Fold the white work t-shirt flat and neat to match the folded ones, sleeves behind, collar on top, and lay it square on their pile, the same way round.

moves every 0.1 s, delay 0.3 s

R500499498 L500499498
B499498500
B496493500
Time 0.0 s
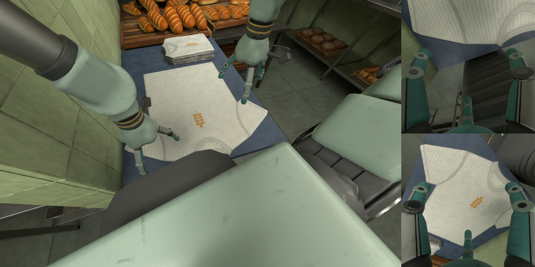C559 R535580351500600500410500456142t500418647i571541647m429541647e591493317 L461599298500600500590500544142t500582647i571459647m429459647e438479271 E473559

R500498499 L500499499 B493485501
B489477502
B485469502
B481463502
B479457502
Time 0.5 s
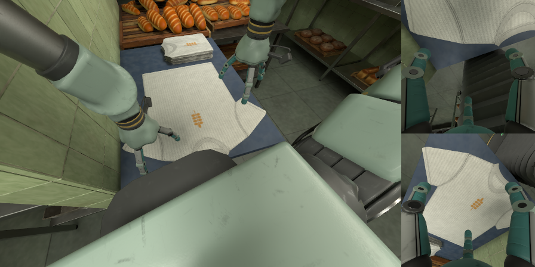C559 R536580351500600500410500456142t500418647i571541647m429541647e593493317 L461599298500600500590500544142t500582647i571459647m429459647e441479271 E473559

B476452503
B474447504
B472443504
B471440503
B469438503
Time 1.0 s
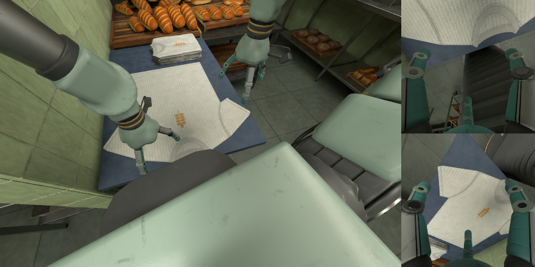C559 R536580351500600500410500456142t500418647i571541647m429541647e592493317 L461599298500600500590500544142t500582647i571459647m429459647e439479271 E473559

B469437504
B469436504
B469437504
B470439504
B472442504
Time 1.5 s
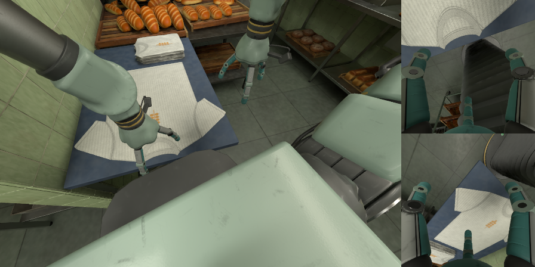C559 R535580351500600500410500456142t500418647i571541647m429541647e591493318 L461599298500600500590500544142t500582647i571459647m429459647e438479271 E473559

B473445503
B475450503
B477455503
B481460502
B484467502
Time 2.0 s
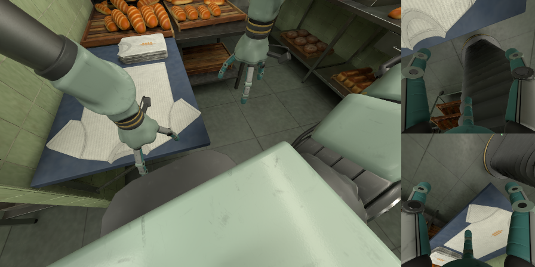C559 R535580351500600500410500456142t500418647i571541647m429541647e590493317 L460599298500600500590500544142t500582647i571459647m429459647e437479271 E473559

B487474502
B490481501
B495489500
B498496501
B499496504
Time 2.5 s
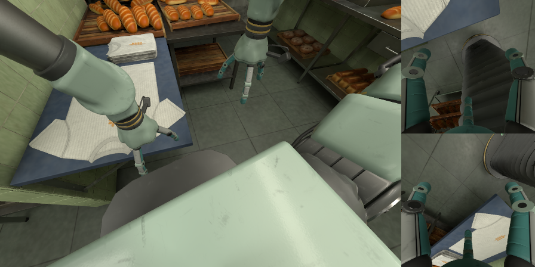C559 R534580351500600500410499456142t500418647i571541647m429541647e589493318 L460599298500600500590500544142t500582647i571459647m429459647e437479271 E473559

B499492510
B499486516
B498480522
B497474528
B497469534
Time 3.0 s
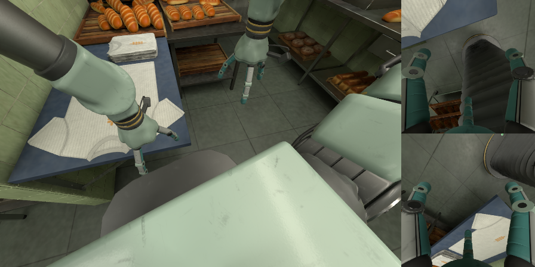C559 R535580351500600500410500456142t500418647i571541647m429541647e592493317 L461599298500600500590500544142t500582647i571459647m429459647e439479272 E473559

B497464540
R499499499 B496460545
B496456550
B496452554
B496448558
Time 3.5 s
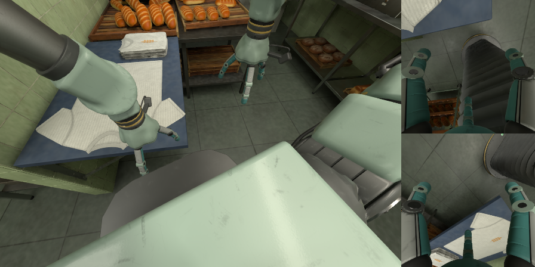C559 R535580351500600500410500456142t500418647i571541647m429541647e591493316 L461599298500600500590500544142t500582647i571459647m429459647e438479272 E473559

B496445561
B496442564
B496439567
B496437570
B496436572
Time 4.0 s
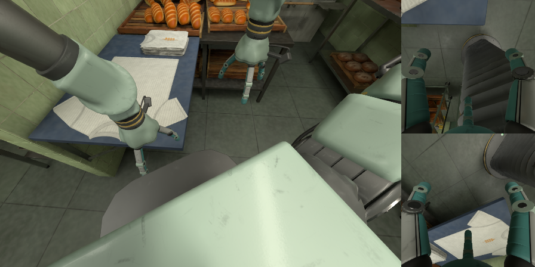C559 R535580351500600500410500456142t500418647i571541647m429541647e591493318 L461599298500600500590500544142t500582647i571459647m429459647e439479272 E473559

B496435573
B496435573
B496434573
B496435573
B496435572
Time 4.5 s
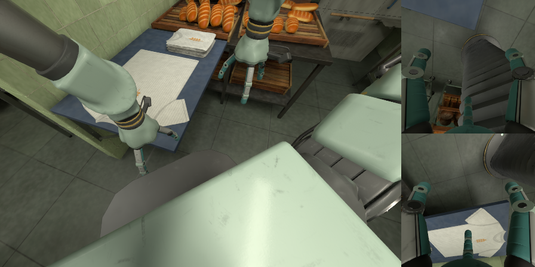C559 R535580351500600500410500456142t500418647i571541647m429541647e590493318 L460599298500600500590500544142t500582647i571459647m429459647e438479272 E473559

B496437571
B496439569
B496441566
B496443562
B496447559
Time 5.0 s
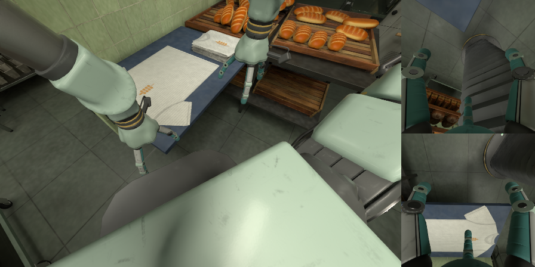C559 R535580351500600500410500456142t500418647i571541647m429541647e590493318 L460599298500600500590500544142t500582647i571459647m429459647e438479271 E473559

B496451555
B496455551
B496458547
B497463542
B497468536
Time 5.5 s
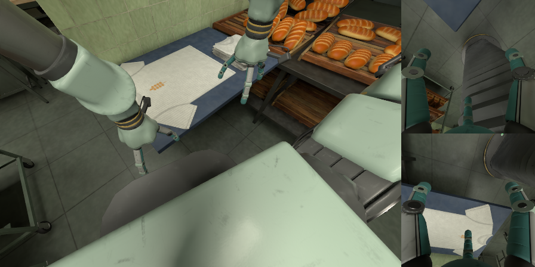C559 R535580351500600500410500456142t500418647i571541647m429541647e590493318 L460599298500600500590500544142t500582647i571459647m429459647e437479271 E473559

B497473530
B498478524
B498484518
B499489512
B499495506
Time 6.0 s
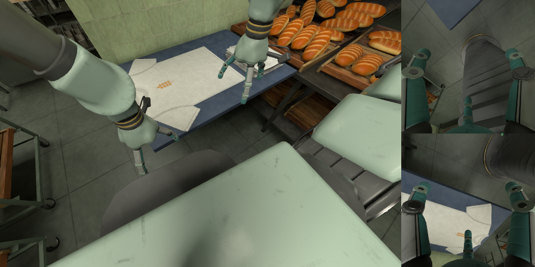C559 R535580351500600500410500456142t500418647i571541647m429541647e589493316 L460599298500600500590500544142t500582647i571459647m429459647e437479271 E473559

B501496502
B503491501
B506482502
B508474504
B511466505
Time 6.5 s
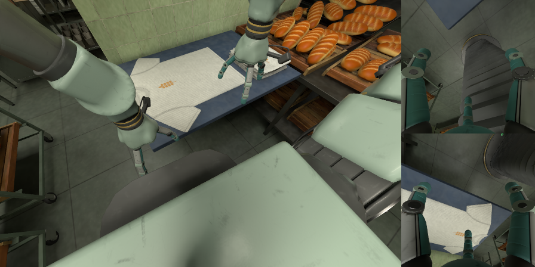C559 R535580351500600500410500456142t500418647i571541647m429541647e590493318 L460599298500600500590500544142t500582647i571459647m429459647e438479271 E473559

B513458506
B515452506
B516447507
B518444508
B519441508
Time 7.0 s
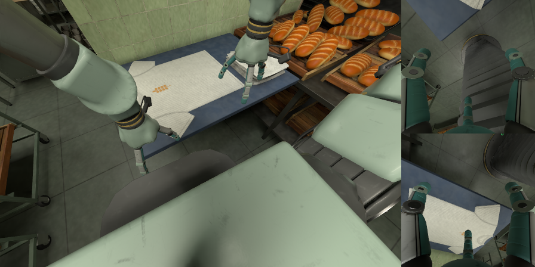C559 R535580351500600500410500456142t500418647i571541647m429541647e591493318 L461599298500600500590500544142t500582647i571459647m429459647e439479272 E473559

B520439508
B520438509
B520439509
B519441508
B517445507
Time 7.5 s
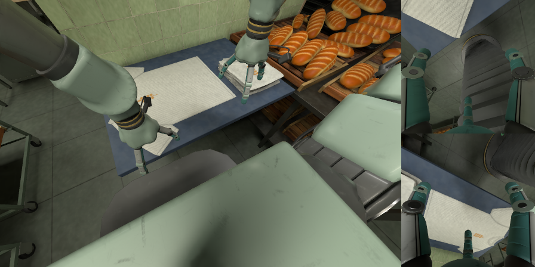C559 R535580351500600500410500456142t500418647i571541647m429541647e591493318 L461599298500600500590500544142t500582647i571459647m429459647e439479271 E473559

B516449507
B514454506
B513461505
B510468505
B508476504
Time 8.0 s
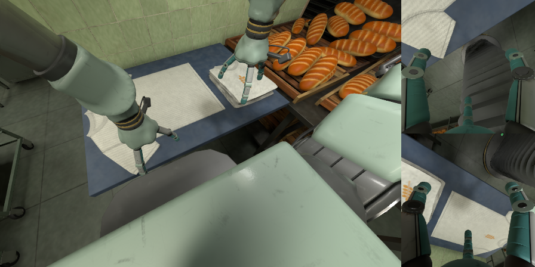C559 R535580350500600500410500456142t500418647i571541647m429541647e590493317 L460599297500600500590500544142t500582647i571459647m429459647e438479270 E473559

B505484502
B502493501
hold
hold
hold
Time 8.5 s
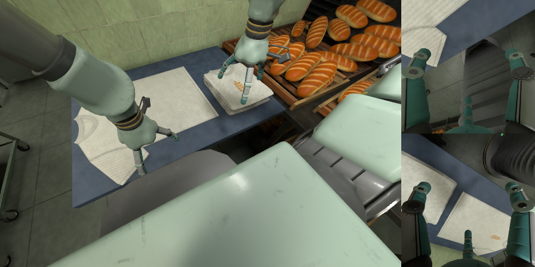C559 R534580350500600499410499456142t500418647i571541647m429541647e589493316 L460599297500600499590500544142t500582647i571459647m429459647e437478269 E473559

hold
hold
hold
hold
hold
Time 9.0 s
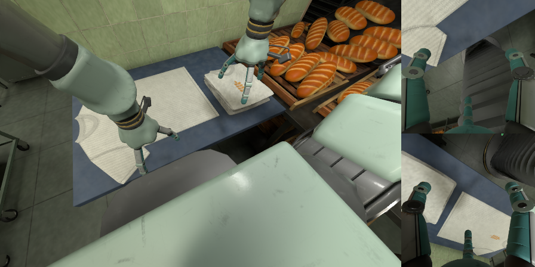C559 R535580351500600500410500456142t500418647i571541647m429541647e591493318 L461599298500600500590500544142t500582647i571459647m429459647e439479271 E473559

R499498498 L499499498 E501500
E514491
E542474
E572454
E592442
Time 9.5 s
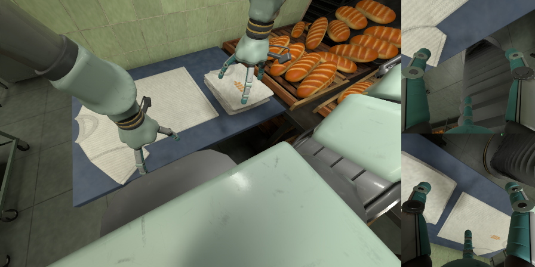C559 R537580350500600500410500457142t500418647i571541647m429541647e592493316 L461599298500600500590500543142t500582647i571459647m429459647e439479272 E474559

E590443
E566459
hold
hold
hold
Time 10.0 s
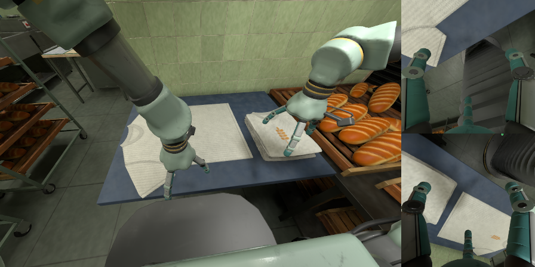C545 R575584326500600500400500492142t500418647i571541647m429541647e614497274 L486603305500600500600500508142t500582647i571459647m429459647e456483288 E495545

hold
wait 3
L499499499500501500500
L502498499499505499500
L507498501498511498500
L511497503497518496500
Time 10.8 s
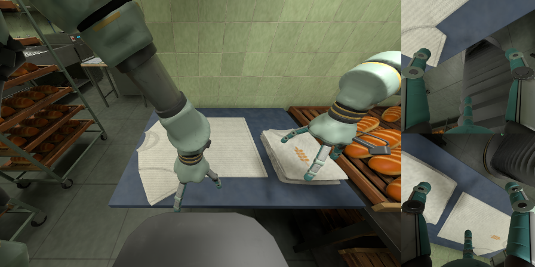C542 R583585319500600500400500501142t500418647i571541647m429541647e617498264 L492604305500600500600500499142t500582647i571459647m429459647e461483291 E500542

L515495506497524495500
L517493511497530493500
L518490517499535491500e462530534
L515488525501538490500e455538537
L510486535503539489500e451545537
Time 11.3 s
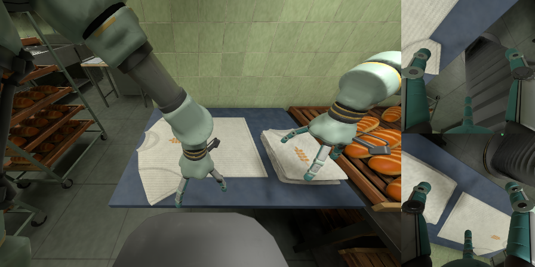C542 R583585319500600500400500501142t500418647i571541647m429541647e617498264 L498602307505600495595494469142t500582647i571459647m429459647e452489299 E500542

L501486546506538489500e448552534
L489488555508536490500e445558529
L474492563511533491500e443563523
L458497568512530494500e443565516
L440504569512526498500e445565508
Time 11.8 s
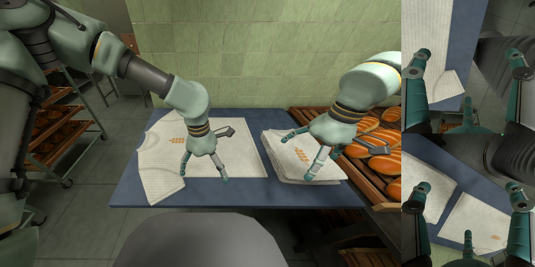C542 R583585319500600500400500501142t500418647i571541647m429541647e618498264 L502597325517598493558484420142t500582647i571459647m429459647e429509315 E500542

L424513565511522502500e448564500
R499499498 L411520557510519505500e451560493
L402525547507516508500e453555486
L399527534504513510500e459549483
L402527521501511511500e466542482
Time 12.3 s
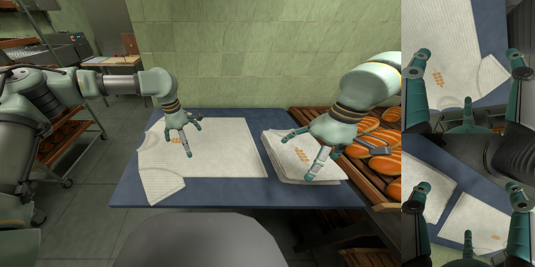C542 R583585318500600500400500501142t500418647i571541647m429541647e618498263 L475600356519598502520498402142t500582647i571459647m429459647e404538317 E500542

L412525510500509511500e471532482
Re499503502 L425522503499507509500e478525484
L442516499498505507500e485517488
L461509497498503505500e491512492
L481504497
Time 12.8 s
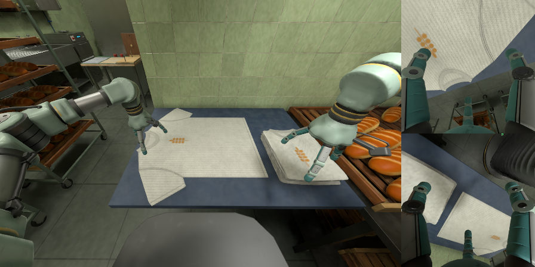C542 R583585318500600500400500501142t500418647i571541647m429541647e618498263 L432613367505600502503502400142t500582647i571459647m429459647e387556308 E500542

hold
L500498499500500501500
hold
hold
hold
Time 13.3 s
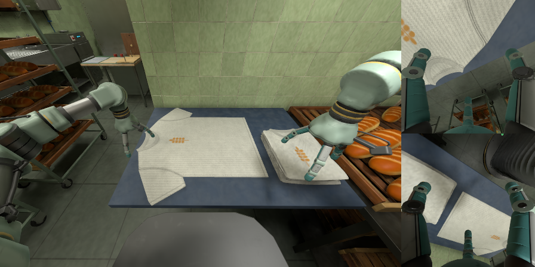C542 R583585318500600500400500501142t500418647i571541647m429541647e618498263 L421616366500600500500500400142t500582647i571459647m429459647e384559306 E500542

hold
hold
L501498498
hold
hold
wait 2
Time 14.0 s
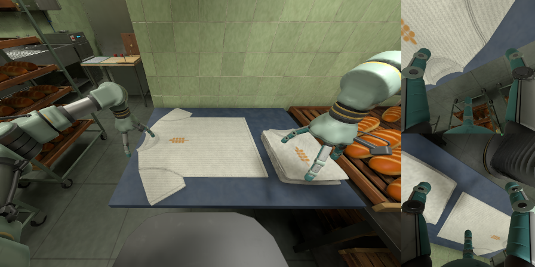C542 R583585318500600500400500501142t500418647i571541647m429541647e618498263 L421615366500600500500500400142t500582647i571459647m429459647e384559306 E500542

hold
R498499499500501502500
R496499498500502504500e501501502
R495500498501503506500e502501500 L500498499
R493499498501504507500e503502499
R491499498501505509500e504504497
R489499499501506511500e506506496
R488498500502507513500e507507495
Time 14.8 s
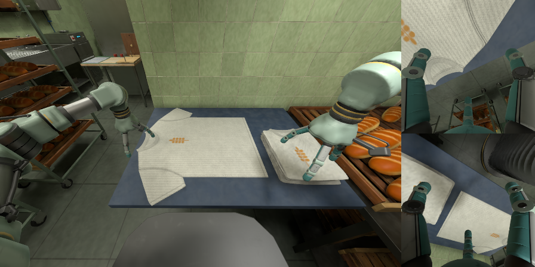C542 R582585318494600500400494503142t500418647i571541647m429541647e619499262 L421616366500600500500500400142t500582647i571459647m429459647e384559306 E500542

R486497501502509515500e509508494
R485495502502510517500e509509493
R484494504503511519500e510510492
R484491507503513520500e511511491
R484489509504515521500e512513491
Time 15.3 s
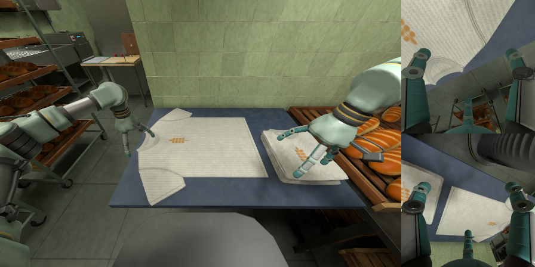C542 R576585319478597504403478513142t500418647i571541647m429541647e622501259 L421615366500600500500500400142t500582647i571459647m429459647e384559306 E500542

R485486512504517522500e512515491
R487484515504518524500e513516490
R490481518504520525500e513518490
R494480520503522526500e514520489
R499479523502524527500e514522489
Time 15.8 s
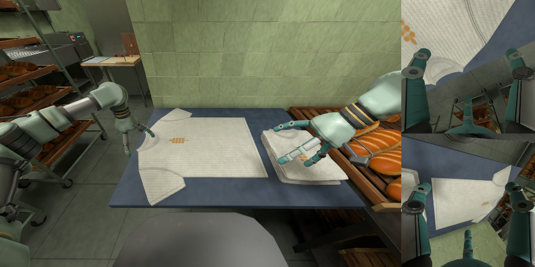C542 R567580324448583519423444532142t500418647i571541647m429541647e629508253 L421615366500600500500500400142t500582647i571459647m429459647e384559306 E500542

R505479525502525527500e513523490
R512479528501527527500e513524490
R518482528500529527500e513526490
R525486528498530528500e513528491
R531492527496531528500e512529492
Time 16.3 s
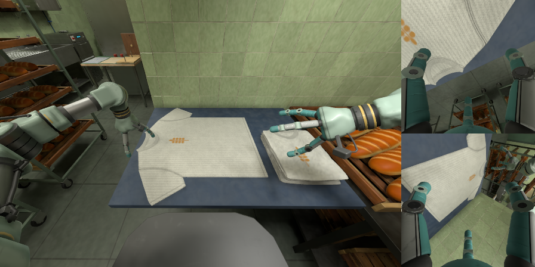C542 R566570336430555545468419550142t500418647i571541647m429541647e635517247 L421615366500600500500500400142t500582647i571459647m429459647e384559306 E500542

R537499526493532527500
R540508523490533526500
R542517519488532526500
R541527514485532526500
R540537509483531525500e507535499
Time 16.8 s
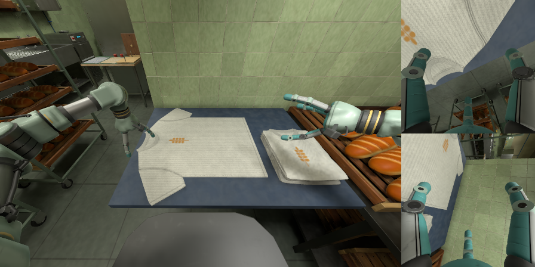C542 R578565349439531573525420555142t500418647i571541647m429541647e639527243 L421615366500600500500500400142t500582647i571459647m429459647e384559306 E500542

R536546504480529523500e506537501
R530554498477527521500e505538502
R523559492475524520500e503538505
R516563488473522517500e502540506
R508564486473517514500
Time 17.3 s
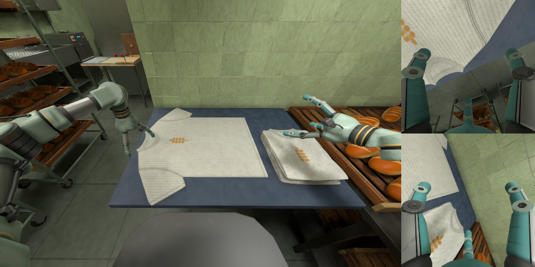C542 R599582357471535589581460542142t500418647i571541647m429541647e643546241 L421615366500600500500500400142t500582647i571459647m429459647e384559306 E500542

R501564486472512509500e498545515
R494557490474505505500e494548522
R487545498477497500500e491546530
R482534505481490496500e488541536
R479522511485485493500e486533540
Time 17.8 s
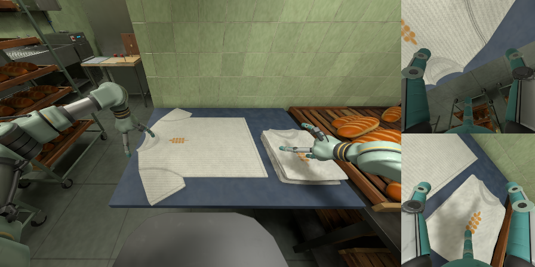C542 R605613352484565574597495525142t500418647i571541647m429541647e643564246 L421615366500600500500500400142t500582647i571459647m429459647e384559306 E500542

R476516514488481492500e484526543 L499499499
R474510517490477493500m498497500e482520545
R471506518492475494500m502495502e481514545
R469500518494473494500m505493504e480509544
R469494516495472494500m507493504e479503543
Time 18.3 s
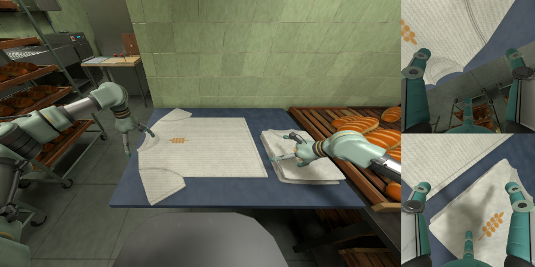C542 R597625355480585549589495544142t500418647i571541647m425545644e637577264 L421615366500600500500500400142t500582647i571459647m429459647e384559307 E500542

R470487514496472494500m508494504e479497542
R472483512496472493500m503499501e478492541
R473481510496473492500m500502500e478488539
R476482508496474491500e477485538
R479484507496476491500m499502499e478484534
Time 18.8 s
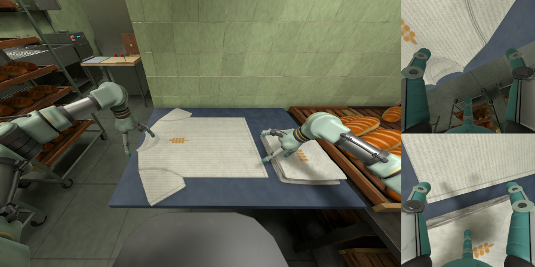C542 R583624361473592529561493579142t500418647i571541647m430538648e628577282 L421615366500600500500500400142t500582647i571459647m429459647e384559305 E500542

R483486505496478490500e478484531
R487488504496481490500e479482528
R491491502496484490500e481482524
R494494501496487490500e483483520
R497497500496490490500e484484518
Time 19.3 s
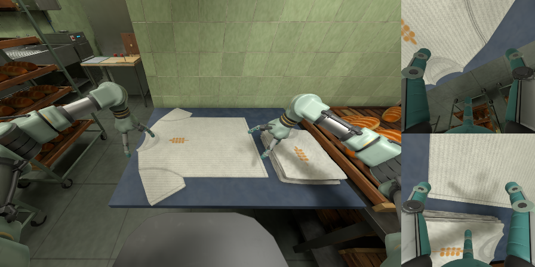C542 R574618365477596514528493596142t500418647i571541647m430541647e621571295 L421615366500600500500500400142t500582647i571459647m429459647e384559305 E500542

R500497500497492491500
R502498500497494493500
R502498499497496494500e489491511
R502499499498497495500
R502498499499497495500
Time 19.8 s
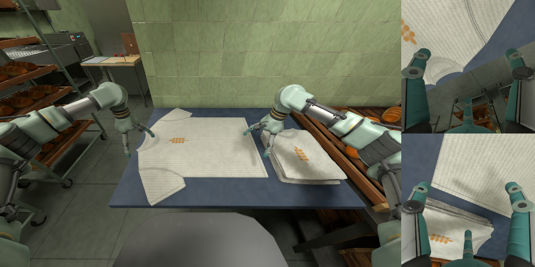C542 R572616366492600504505497600142t500418647i571541647m429541647e614563304 L421615366500600500500500400142t500582647i571459647m429459647e384559305 E500542

R502499499499498497500
R501498499499499498500
hold
hold
hold
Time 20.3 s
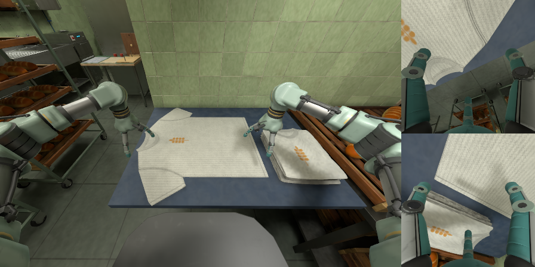C542 R573616366499600500500500600142t500418647i571541647m429541647e611560306 L421615366500600500500500400142t500582647i571459647m429459647e384559305 E500542

hold
hold
R500498498
hold
hold
R500498498
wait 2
Rt500501500i499500500m501499500 Lt500499500i499500500m501500500
R500501499t500509500i492496500m508495500 L500501499t500491500i492505500m508505500
R500503499t500512500i490494500m510494500 L500503499t500488500i490506500m510506500
R500505499t500511500i491494500m510494500 L500505499t500489500i490506500m510506500
R500505500t500508500i491495500m509495500 L501505500t500492500i491505500m509505500
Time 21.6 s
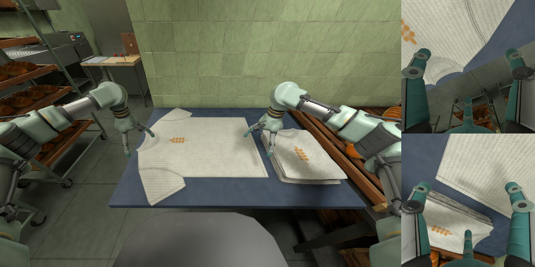C542 R573615365500600500500500600142t500419647i570541647m430540647e612560306 L421615366500600500500500400142t500581647i570459647m430459647e384559305 E500542

R500507500t500506500i491495500m510495500 L500506500t500494500i490506500m510506500
R499508500t500505500i491495500m510495500 L500507500t500495500i490506500m510506500
R499508500t500505500i491495500m509495500 L500508500t500495500i490505500m510505500
R499508500t500507500i491495500m509494500 L500509500t500493500i490506500m510505500
R500509500t500508500i491494500m510494500 L500509500t500492500i490506500m510506500
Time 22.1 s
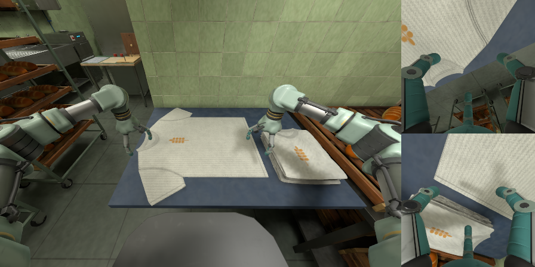C542 R573618366500600500500500600112t500434647i555532647m446531647e611561306 L421618366500600500500500400111t500566647i554469647m446469647e384560305 E500542

R500510499t500508500i491494500m510494500 L500509500t500492500i490506500m510506500
R500510500t500508500i490494500m510494500 L501509500t500492500i490506500m510506500
R499509500t500508500i490495500m504498500 L501510499t500491500i496502500m504503500
R499510500t500508500i495498500m505497500 L500510500t500491500i495503500m504503500
R499510500t500510500i496498500 L500511500t500490500m503502500
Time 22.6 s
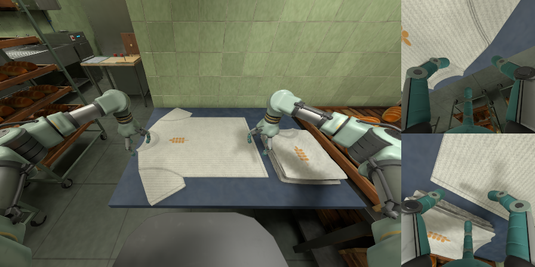C542 R573624366500600500500500600081t500446647i541523647m461522647e611565306 L421623367500600500500500400080t500554647i539478647m461477647e385564306 E500542

R500511500t500502499i495497499m505497499 L500511500t500497500i494503499m506503499
R500510500t500513497i482489494m518489494 L500511500t500487497i481511494m520511494
R500511500t500505500i500499500m501500500 L500510500t500498499i498501499m502501499
R499510500t500513498i489494497m511493497 L500510500t500486497i488507496m512507496
R499510500t500499501i509505502m491505502 L500510500t500501501i510494502m490494502
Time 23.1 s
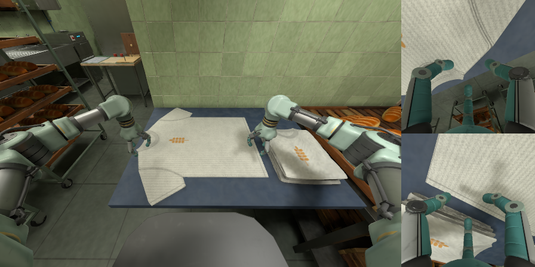C542 R573628367500600500500500600065t500455647i533519647m467519647e610567306 L421629367500600500500500400064t500544647i533481647m467481647e385566306 E500542

R500509500 L500509500i508495502m492495502
R500510500 L500509500
R500509500 L500509500
R500508500 L500509500
R499507500 L500507500
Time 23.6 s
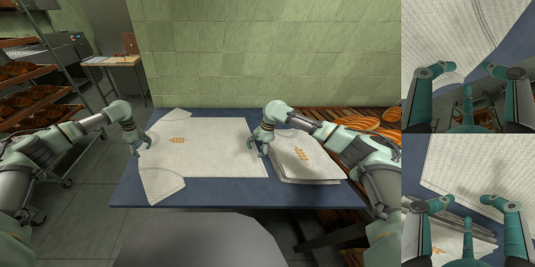C542 R573634367500600500500500600059t500462646i532518646m468518646e609571306 L421634368500600500500500400059t500538646i532481646m468481646e386570306 E500542

R499507499 L501506500
R499507499 L501506499
R500506499 L500506499
R500504500 L500505499
R500502500
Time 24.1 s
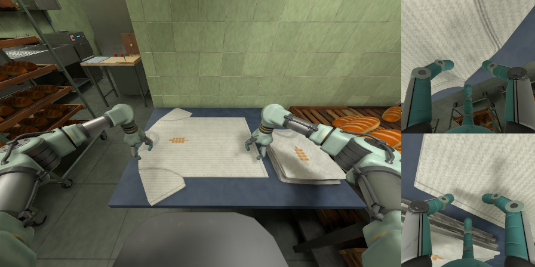C542 R572639368500600500500500600062t500461646i534519646m466519646e608573306 L421638368500600500500500400061t500538646i534480646m466480646e387572306 E500542

hold
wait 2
R500500498 L500500499
R500502498 L500502499
R500503498 L500504499
R499504499 L501504499
